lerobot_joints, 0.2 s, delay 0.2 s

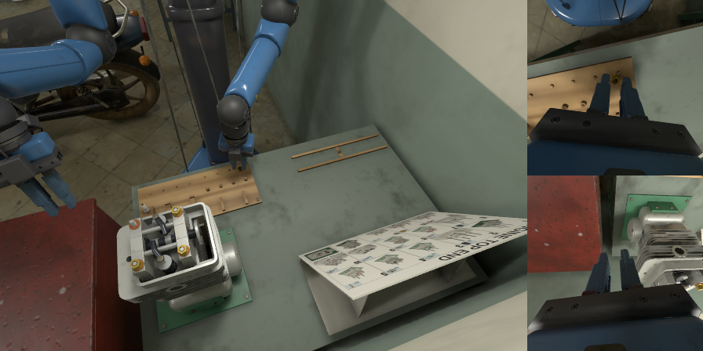R joints 12 6 113 14 -98 -30, 528 -257 274, 39 16 -91, -39 92 0, 20. L joints -31 -11 90 0 -79 18, 312 74 31, 0 0 -100, 23 97 0, 20. Torso joints 817. Base. Camera 803 72 714, -54 9 -84, 15 99 1
{"right_j1.pos": 12.1, "right_j2.pos": 5.8, "right_j3.pos": 113.2, "right_j4.pos": 14.0, "right_j5.pos": -98.0, "right_j6.pos": -30.5, "right_grip.pos": 21, "left_j1.pos": -31.3, "left_j2.pos": -11.1, "left_j3.pos": 90.4, "left_j4.pos": 0.1, "left_j5.pos": -79.2, "left_j6.pos": 18.1, "left_grip.pos": 21, "t1.pos": 816.6, "forward.pos": 0.0, "left.pos": 0.0, "turn_left.pos": 0.0}

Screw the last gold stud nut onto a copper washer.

{"right_j1.pos": 12.1, "right_j2.pos": 5.8, "right_j3.pos": 113.2, "right_j4.pos": 14.1, "right_j5.pos": -98.0, "right_j6.pos": -30.5, "right_grip.pos": 21, "left_j1.pos": -31.2, "left_j2.pos": -10.5, "left_j3.pos": 88.3, "left_j4.pos": 0.1, "left_j5.pos": -77.7, "left_j6.pos": 10.7, "left_grip.pos": 21, "t1.pos": 816.6, "forward.pos": 0.0, "left.pos": -0.1, "turn_left.pos": 0.0}
